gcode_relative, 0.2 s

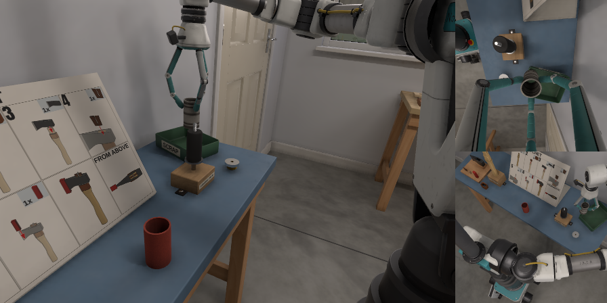R 536 -290 177, 0 1 -100, 75 -66 -1, 38, tips 0 -25 199, 22 13 199, -23 13 199. Camera 246 391 392, 23 -87 -43, -95 -29 8

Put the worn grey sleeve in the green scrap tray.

G91 G1 X13.3 Y-26.4 Z-36.1 A-0.3 B0.2 C-1.1 S23.7
M100 (middle) 0.1 -1.2 0.5
